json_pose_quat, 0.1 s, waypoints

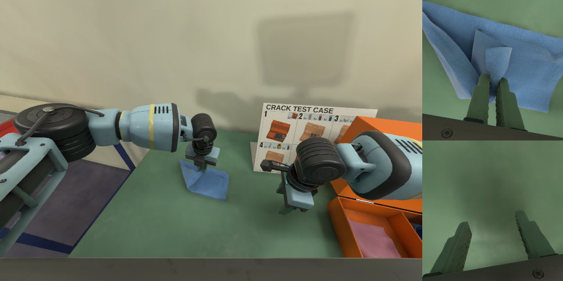R 333 -219 110, 1 1 -100, 97 -24 1, 55. L 471 36 79, 1 6 -100, -27 -96 -6, 10. Base. Head 0 44. Camera 148 0 549, 72 0 -70, 0 -100 0
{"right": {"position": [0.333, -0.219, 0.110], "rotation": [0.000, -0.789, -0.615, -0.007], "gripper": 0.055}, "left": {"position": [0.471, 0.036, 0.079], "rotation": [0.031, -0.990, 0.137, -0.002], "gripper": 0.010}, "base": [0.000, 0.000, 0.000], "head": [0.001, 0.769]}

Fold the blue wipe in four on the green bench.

{"right": {"position": [0.333, -0.218, 0.110]}, "left": {"position": [0.466, 0.015, 0.062], "rotation": [0.044, -0.989, 0.139, -0.006], "gripper": 0.006}, "head": [0.001, 0.770]}
